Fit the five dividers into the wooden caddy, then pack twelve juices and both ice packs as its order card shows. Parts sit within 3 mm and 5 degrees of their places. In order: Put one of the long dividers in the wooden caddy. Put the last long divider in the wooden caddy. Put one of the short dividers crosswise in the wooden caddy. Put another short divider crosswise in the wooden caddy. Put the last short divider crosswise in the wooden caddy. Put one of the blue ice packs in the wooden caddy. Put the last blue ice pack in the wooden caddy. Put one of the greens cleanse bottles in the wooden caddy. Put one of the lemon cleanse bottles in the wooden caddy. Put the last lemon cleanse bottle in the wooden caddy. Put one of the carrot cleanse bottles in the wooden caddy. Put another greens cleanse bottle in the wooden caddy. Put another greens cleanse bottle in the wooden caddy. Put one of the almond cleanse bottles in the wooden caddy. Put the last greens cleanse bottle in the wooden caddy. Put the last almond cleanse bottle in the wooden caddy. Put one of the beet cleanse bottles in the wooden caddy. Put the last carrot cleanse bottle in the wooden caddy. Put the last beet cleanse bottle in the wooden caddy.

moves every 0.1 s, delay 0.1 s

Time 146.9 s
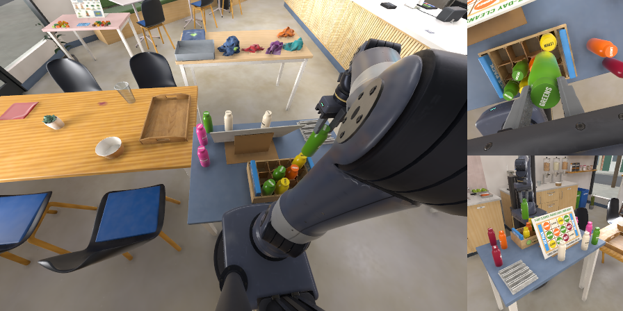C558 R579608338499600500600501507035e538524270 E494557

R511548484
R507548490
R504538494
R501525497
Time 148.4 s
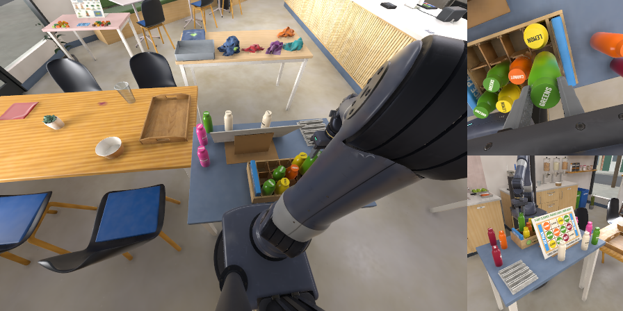C558 R583631333500600500600500507035e544525277 E494557

R498509499501500500500
R498517499
R499524499
R500527499
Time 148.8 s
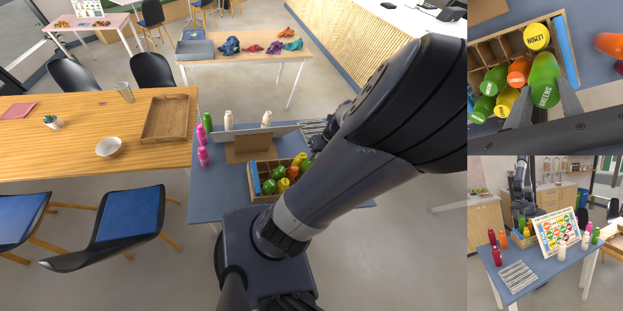C558 R583637333500600500600500507035e545525279 E494557

R500527499
R500526499
R500525500
R500522500
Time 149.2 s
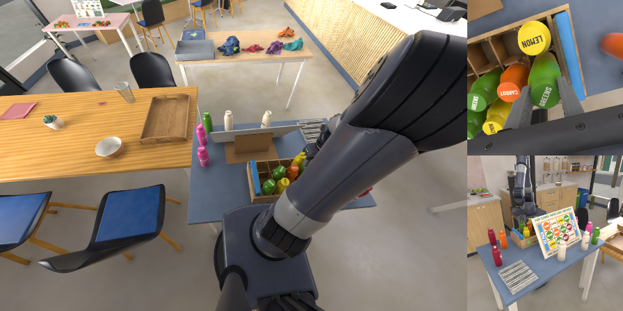C558 R583649333500600500600500507035e550527286 E494557

R500516500
R499510499
R499507499500500500514
hold
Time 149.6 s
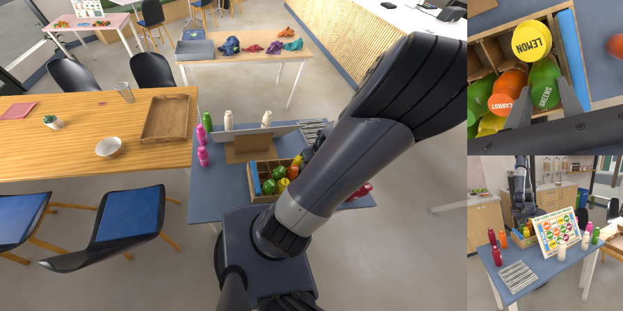C558 R583656333500600500600500507037e555530292 E494557

hold
hold
hold
hold
R500488500
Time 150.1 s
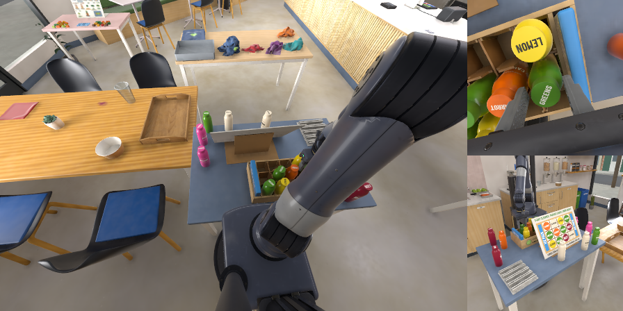C558 R583657333500600500600500507049e555530292 E494557

R501474500
R500459499500500500503
R500450500
R498445503
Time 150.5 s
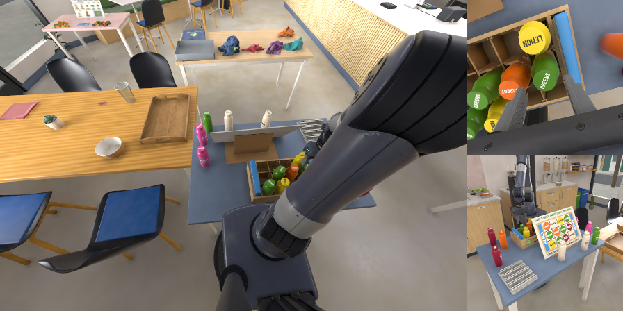C558 R583640333500600501600500507052e547526281 E494557

R494445507
R484453516
R474463526
R465477535
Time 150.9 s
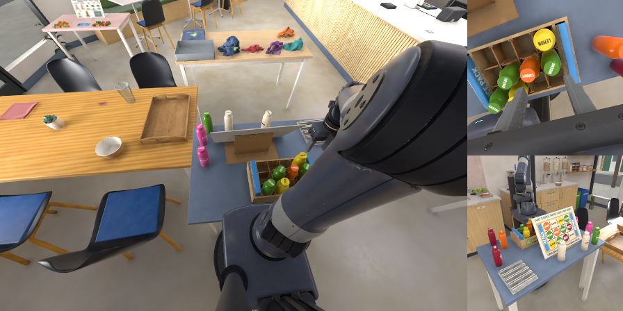C558 R576620340500600501600500507052e540524273 E494557

R462489539
R460497540
R459502540
R459505541
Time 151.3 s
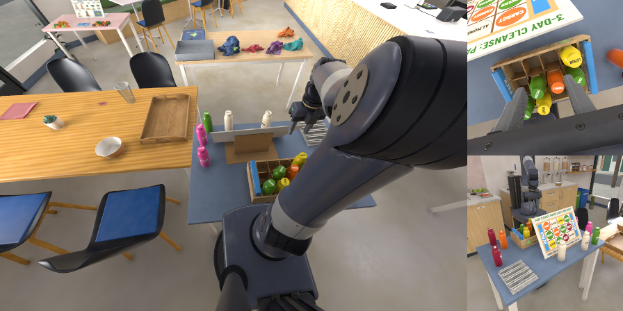C558 R559617356500600500600500507052e540525281 E494557

R460506541
R460507540
R459507540
R459506540
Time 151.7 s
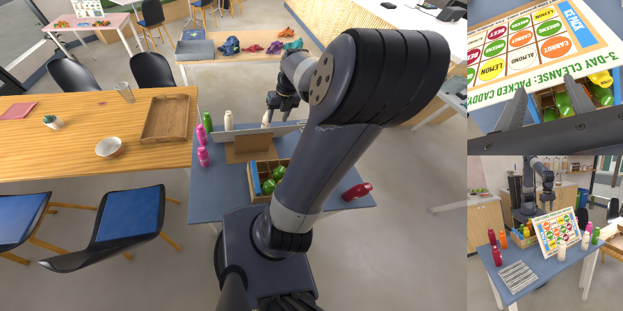C558 R544619371500600500600500507052e539528292 E494557

R459507541
R460507540
R460506539
R460506540
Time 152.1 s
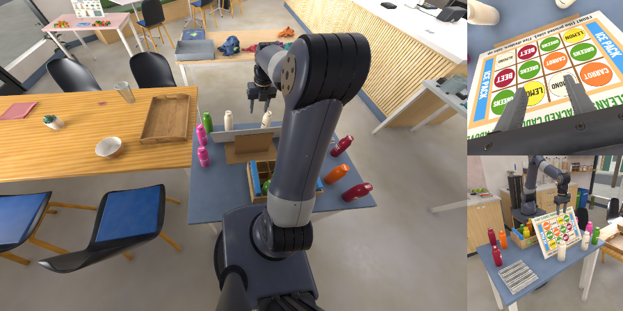C558 R524622391500600500600500507052e532536312 E494557

R460507539500500500500
R461509539
R461511538
R463517536
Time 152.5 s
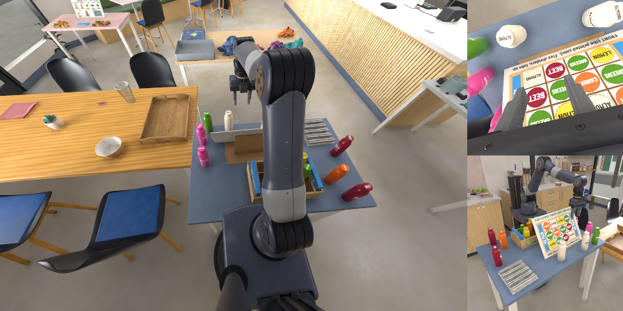C558 R507625408501600499600499507052e524549328 E494557

R465524534
R472534529
R479540522
R488535511
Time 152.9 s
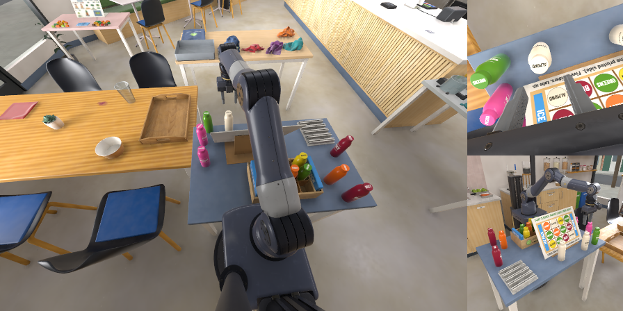C558 R494639421501600499600499507052e516567341 E494557

R495525504
R500513500
hold
hold
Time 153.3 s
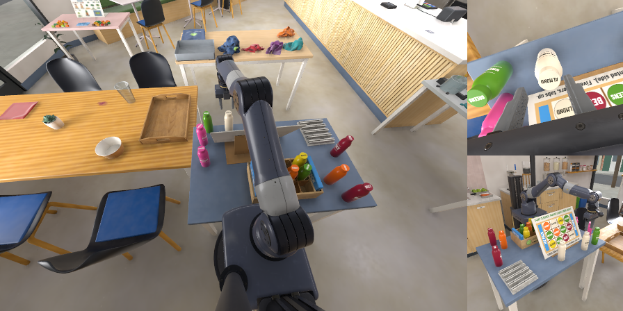C558 R492646422501600499600499507052e515571343 E494557

hold
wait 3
R502499499
hold
hold
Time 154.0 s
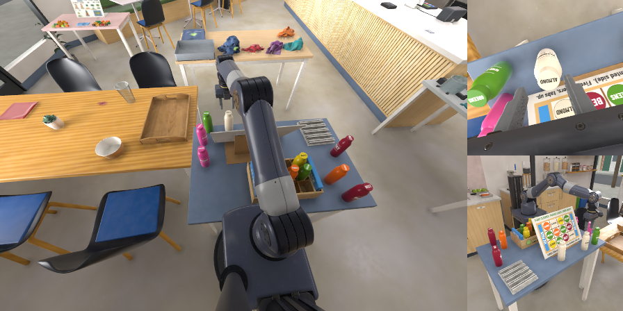C558 R493646422500600499600500507052e515570343 E494557

hold
R503508497
R505518495
R504523496
R502522498
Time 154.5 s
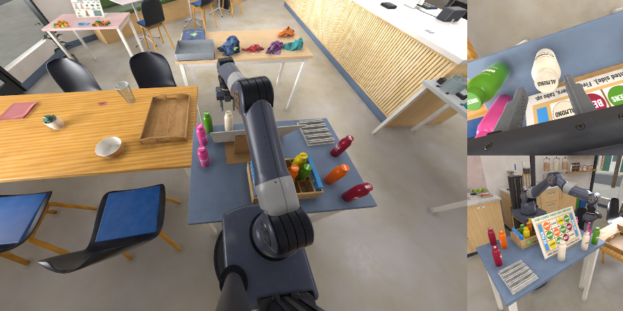C558 R493650421500600499600500507052e516570343 E494557

R501517499
R501510499
hold
hold
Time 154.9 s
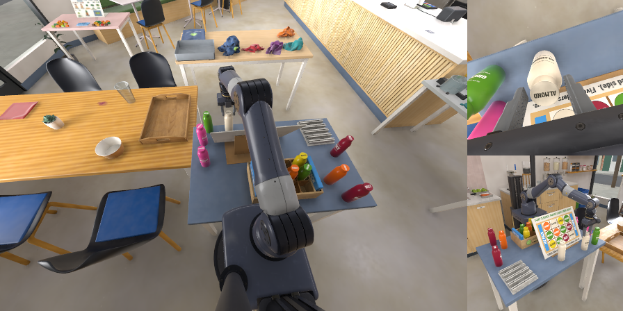C558 R494658421501600499600500507052e516573344 E494557

R500499499
hold
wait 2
R501499499500499500460
R501499499500499500460
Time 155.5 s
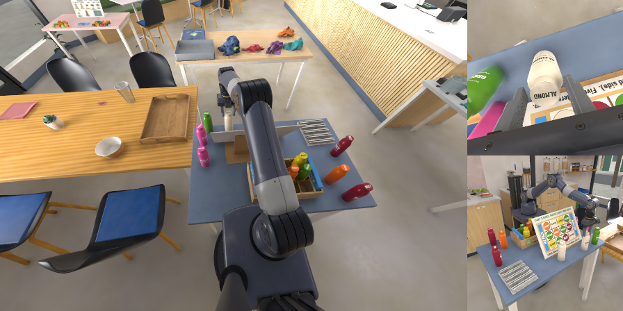C558 R494658421500600499600500507052e515573344 E494557

R501499499500500500460
R501499500500501500460
hold
R501499499
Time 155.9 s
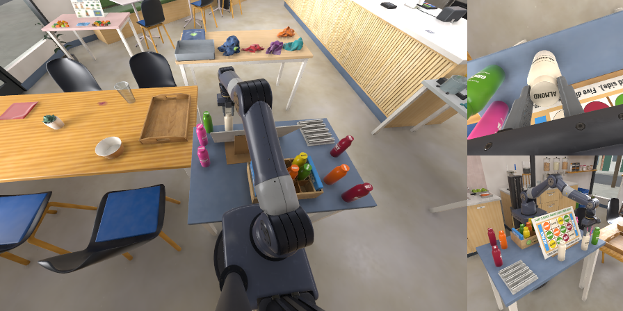C558 R494658421501600499600500507035e515573344 E494557

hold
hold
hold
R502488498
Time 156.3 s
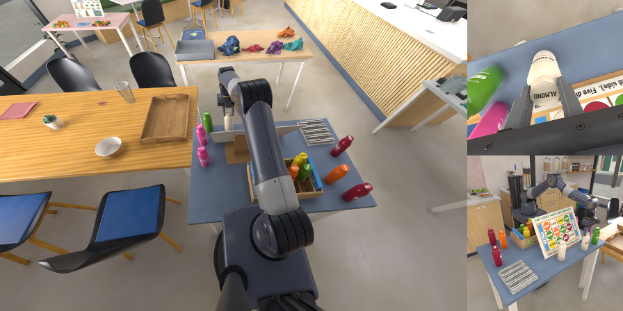C558 R494658421501600499600500507035e515573344 E494557

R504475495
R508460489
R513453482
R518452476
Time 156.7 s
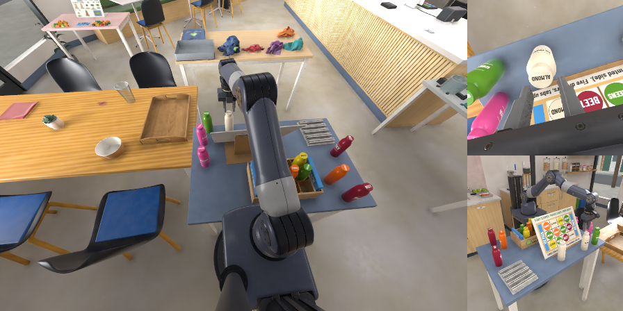C558 R497643417500600500600500507033e518562338 E494557

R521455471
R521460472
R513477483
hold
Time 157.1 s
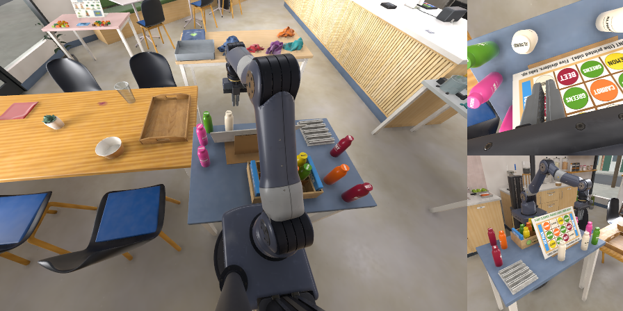C558 R504628407500600500600500507000e523549328 E494557

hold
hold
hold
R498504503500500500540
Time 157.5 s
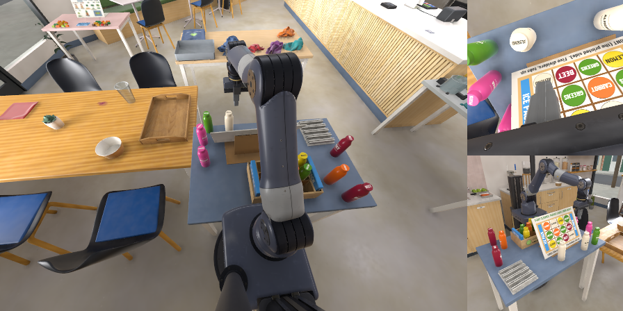C558 R504628407501600499600499507000e523549327 E494557

R495511508500500500540
R490520515500500500540
R486526521500500500540
R484528523500500501534
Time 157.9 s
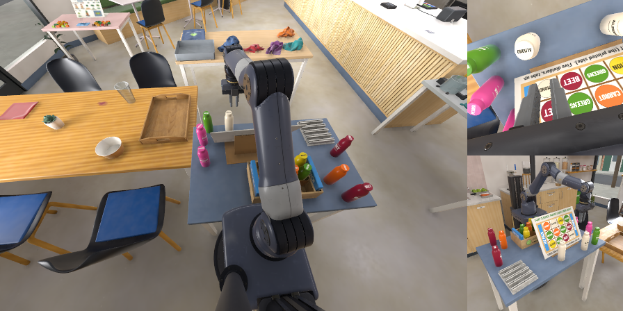C558 R501635412501600499600499507021e521554332 E494557

R485526522
R489520516
R494513509501499500500
R498505503
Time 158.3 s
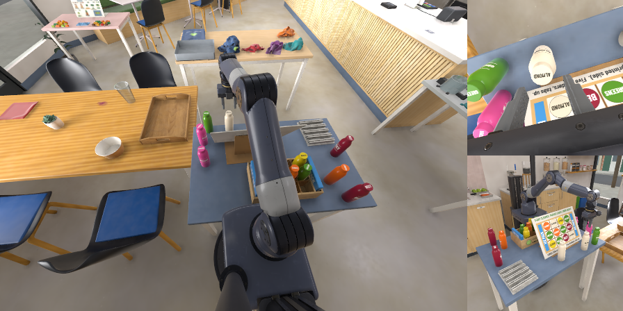C558 R495645420500600499600500507051e517567341 E494557

hold
hold
R500509499
R499519499
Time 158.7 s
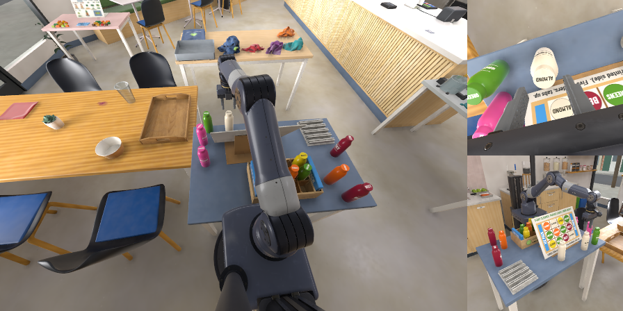C558 R494646421500600499600500508051e516569342 E494557

R500525499
R501522499
R501517499
R501510499
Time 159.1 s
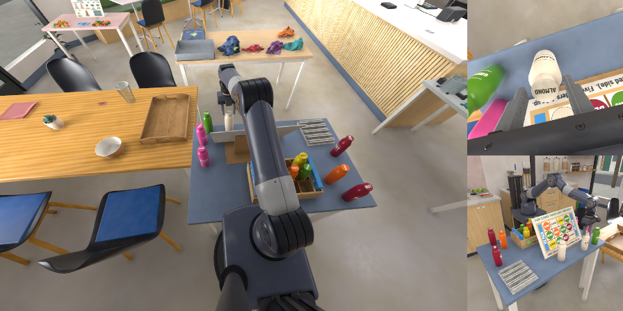C558 R494656421500600499600500508051e516572344 E494557

hold
R501500499
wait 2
R500499499500500500460
R500499499500500500460
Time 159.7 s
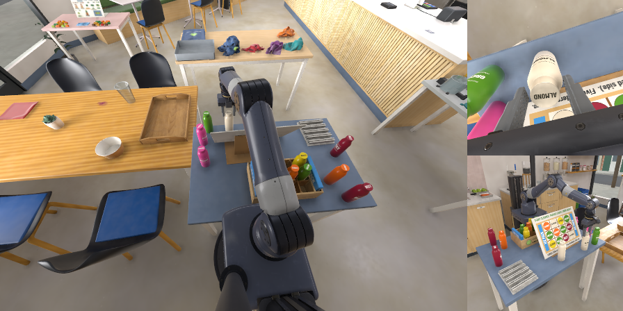C558 R494658421500600499600500508051e516573344 E494557

R501499499500500500460
R501499499500500500460
hold
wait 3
R502488498
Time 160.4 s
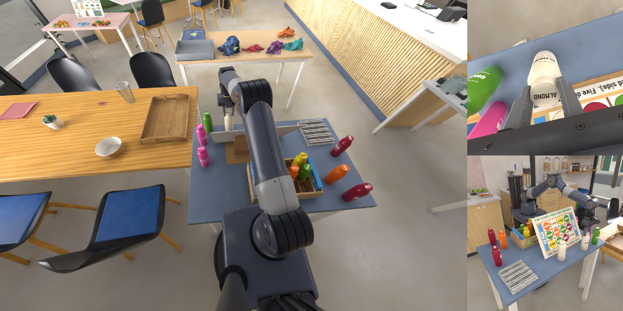C558 R494658421500600499600500508035e516573344 E494557

R504475496
R508460489
R513451481
R518450475
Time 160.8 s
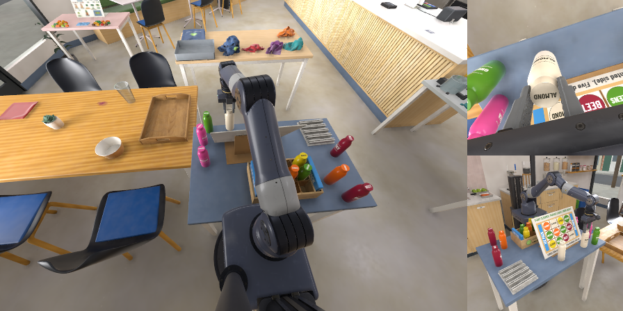C558 R496649419500600499600500508035e517567341 E494557

R522453472
R523456470
R523456469
R522456469
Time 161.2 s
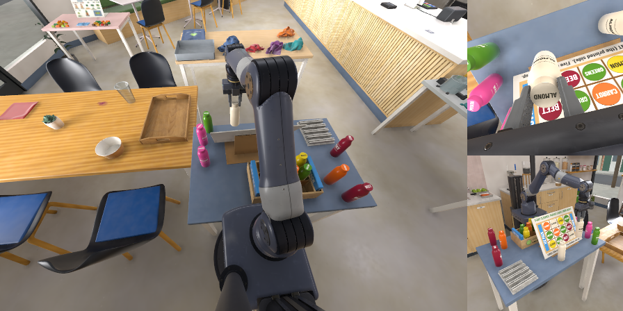C558 R504629407500600499600500508035e523550328 E494557

R523456469
R523456469
R523456469
R522456470
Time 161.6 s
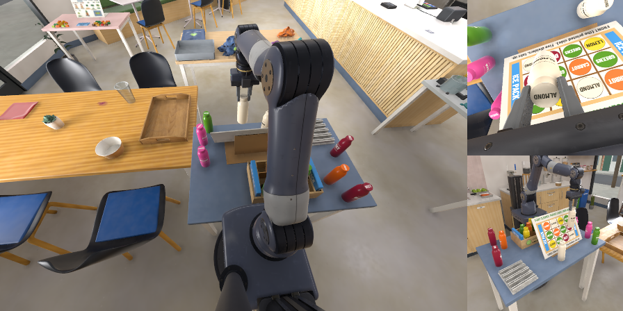C558 R514609393500600499600500508035e530535309 E494557

R522456469
R523456469
R524458468
R526463465500501500500
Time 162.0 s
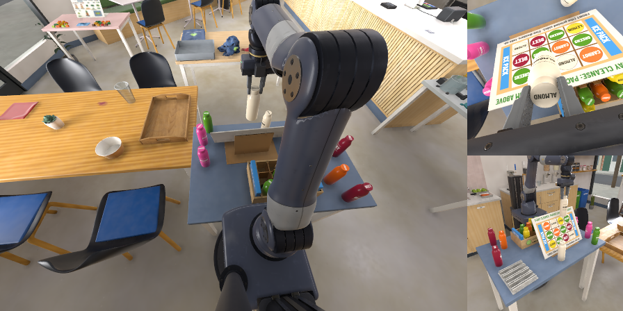C558 R523593381500600499600500508035e533530298 E494557

R528472461
R531484458500500500500
R533495456
R533506455
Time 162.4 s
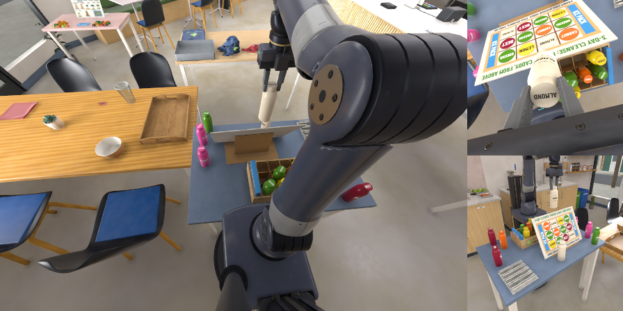C558 R534581365500600500600500508035e536525281 E494557

R532515457
R530523459
R528527461
R528529462
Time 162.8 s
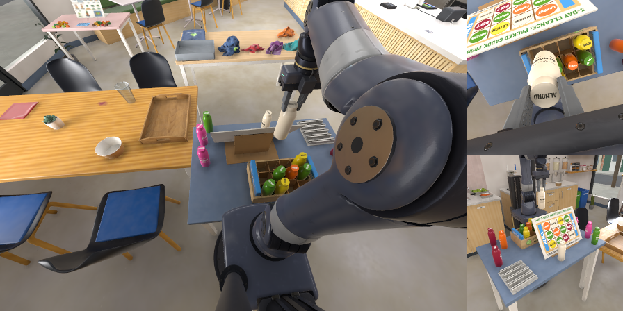C558 R548587347500600500600500508035e536524264 E494557

R528530462
R527530462
R527531463
R525535467
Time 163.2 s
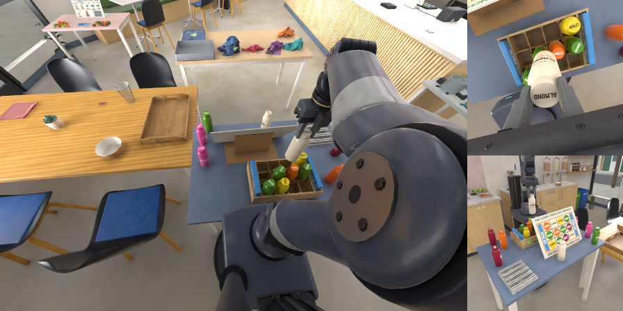C558 R561603328499600500600501508035e530525252 E494557

R521541472
R515547479
R509548487
R505540494
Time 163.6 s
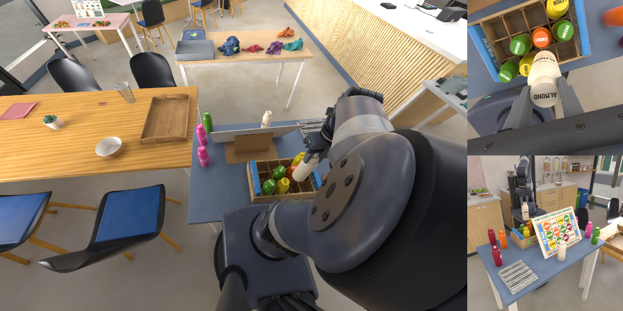C558 R569622318500600500600500507035e529525256 E494557

R502526498
R501512500
R500503500
hold
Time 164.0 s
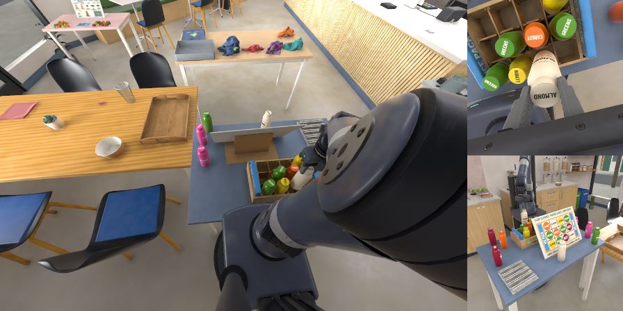C558 R570632317500600500600500507035e532524260 E494557

R500499500
hold
hold
R500500501
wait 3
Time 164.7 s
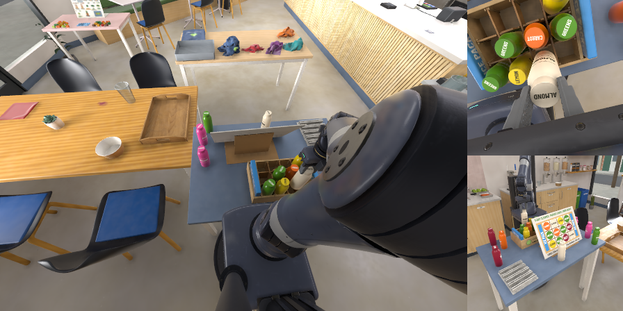C558 R570632317500600500600500507035e532524260 E494557

R500504500
R499509499
R499517499
R500523500
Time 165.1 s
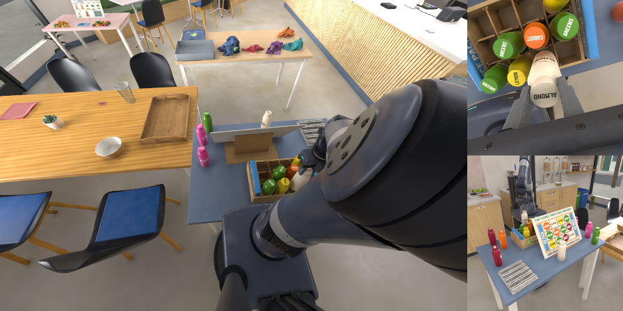C558 R570636317500600500600500507035e534524263 E494557

R500527500
R500527500
R500526500
R500525500
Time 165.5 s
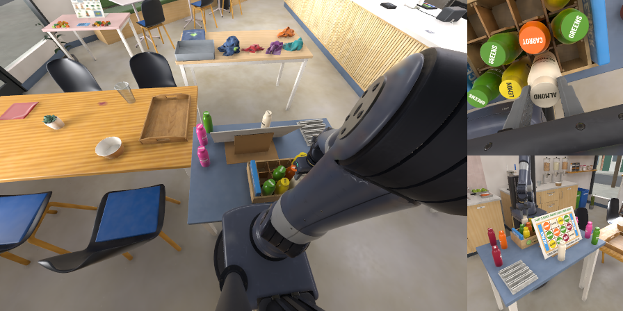C558 R570647317500600500600500507035e539524270 E494557

R500521499
R500516499
R500510500
R500507500500500500514
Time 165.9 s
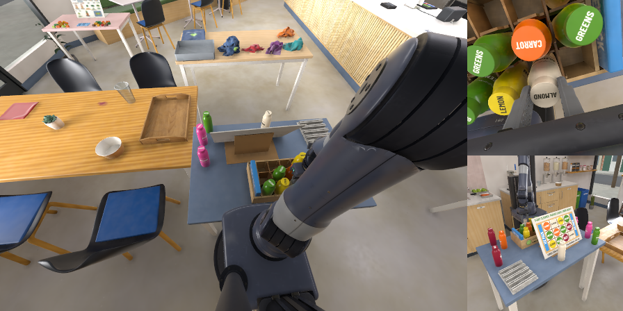C558 R569656316500600500600500507035e545525279 E494557

hold
hold
hold
hold
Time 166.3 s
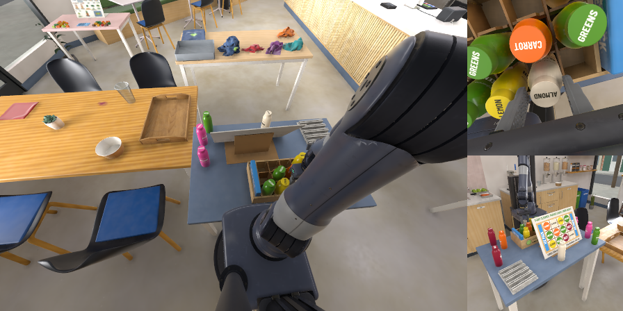C558 R570657317500600500600500507049e546526281 E494557

hold
R500488500
R500475500
R500460500500500500503
R499450501
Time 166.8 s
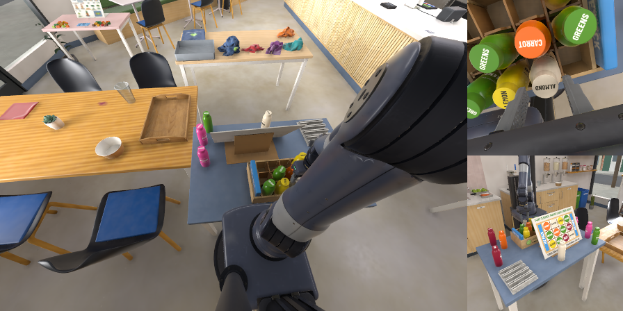C558 R569650316500600500600500507049e543525276 E494557

R495447506
R488450512500499500500
R478459522501498500500
R469469531501498501500
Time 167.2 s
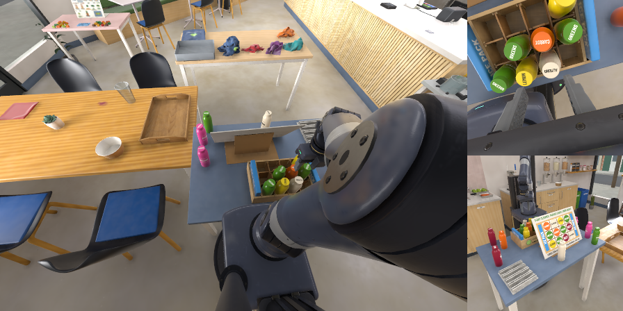C558 R564626322501600501600499509052e531525257 E494557

R463479537501497501500
R461488539501497501500
R459495540501497501500
R458498541502497501500
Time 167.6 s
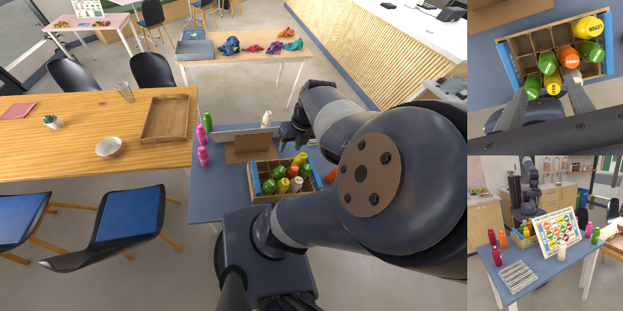C558 R550619335500600502599499512052e534524259 E494557

R458500541502497501500
R458501541502497501500
R458501541502497501500
R458501540502497501500
